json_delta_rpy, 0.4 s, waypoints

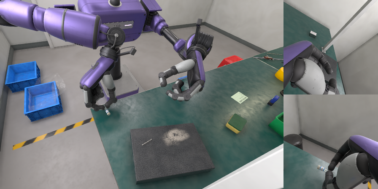R 869 -337 42, 40 5 -92, 13 -99 0, 0, tips 31 67 196, 32 95 197, 12 79 110, -18 76 97, -39 74 88. L 1006 -114 201, -8 -94 -32, -97 1 24, 6, tips 30 -59 196, 31 -105 198, 11 -76 129, -17 -71 115, -37 -69 104. Camera 1315 -426 590, -59 39 -71, 47 88 9

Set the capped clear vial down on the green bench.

{"right": {"position": {"x": -7.6, "y": -3.4, "z": -32.9}, "rotation": {"roll": -0.5, "pitch": 0.9, "yaw": -1.0}, "thumb": {"thumb_x": 1.0, "thumb_y": 14.0, "thumb_z": -6.0}, "index": {"index_x": 3.0, "index_y": -14.0, "index_z": -8.0}, "middle": {"middle_x": 0.0, "middle_y": 0.0, "middle_z": 0.1}, "ring": {"ring_x": -0.2, "ring_y": 0.2, "ring_z": -0.5}, "little": {"little_x": 0.6, "little_y": 0.1, "little_z": 0.4}}, "left": {"position": {"x": 0.2, "y": -0.7, "z": -0.5}, "thumb": {"thumb_x": 0.1, "thumb_y": -0.1, "thumb_z": 0.0}, "index": {"index_x": -0.1, "index_y": 0.5, "index_z": -0.2}, "middle": {"middle_x": -0.9, "middle_y": -0.1, "middle_z": 0.2}, "ring": {"ring_x": -0.2, "ring_y": -0.3, "ring_z": 0.2}, "little": {"little_x": 0.3, "little_y": -0.3, "little_z": -0.3}}}
